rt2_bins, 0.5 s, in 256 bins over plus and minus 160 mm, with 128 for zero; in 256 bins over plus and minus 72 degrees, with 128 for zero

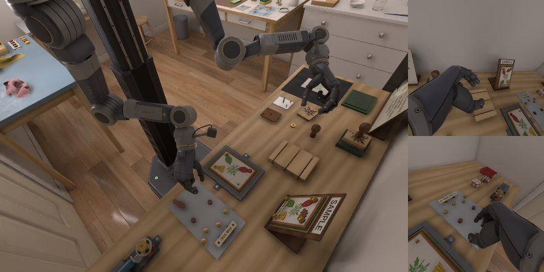R 449 -166 859, 31 9 -95, 33 -95 2, 19, tips 15 23 124, 15 70 125, 6 44 74, -10 41 66, -22 39 59. L 595 241 1000, 1 -80 -60, -100 -1 0, 40, tips 15 -20 124, 24 -74 126, 7 -75 126, -10 -40 66, -22 -39 60. Base. Camera 723 -316 1484, -50 39 -77, 71 70 -11

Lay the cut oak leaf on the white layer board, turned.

0 102 65 115 138 105 122 207 128 128 128 128 128 128 128 128 128 128 128 128 128 128 128 128 128 128 128 128 128 149 128 128 128 128 128 128 128 128 128 128 128 128 128 128 128 128 128 128
